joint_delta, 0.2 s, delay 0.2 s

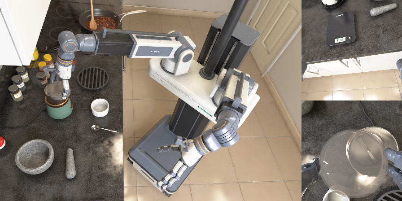R joints 24 105 134 4 -88 81, 611 -407 199, 30 -7 -95, -26 -97 -1, 86, tips 0 -50 146, 12 52 147, -12 54 147. L joints 12 110 23 33 -76 22, 604 159 273, 61 -41 -68, -74 -61 -29, 126, tips 0 75 145, 12 -74 147, -12 -74 147. Torso joints 687. Camera 935 250 1033, -54 -31 -78, -64 76 14

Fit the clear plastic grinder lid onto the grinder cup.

R534492516503509480485t500534494i500472498m500471498
